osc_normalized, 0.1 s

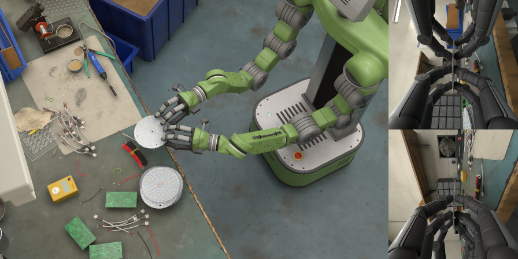R 741 -26 858, 98 18 -1, -1 0 -100, 0, tips 19 -6 146, 18 10 146, -18 9 147, -18 -7 147. L 753 37 857, 79 -61 0, 0 0 -100, 0, tips 18 5 145, 18 -7 146, -18 -6 145, -18 6 145. Camera 1050 812 2454, -22 -41 -88, -89 47 0

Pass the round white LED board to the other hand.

[0.000, 0.000, 0.000, 0.000, 0.000, 0.000, 0.88, 0.000, -0.028, 0.006, 0.000, 0.027, 0.006, 0.000, 0.027, 0.006, 0.000, -0.033, 0.001, 0.000, 0.000, 0.000, 0.000, 0.000, 0.000, 1.00, 0.000, 0.000, 0.000, 0.000, 0.000, 0.000, 0.000, 0.000, 0.000, 0.000, 0.000, 0.000]
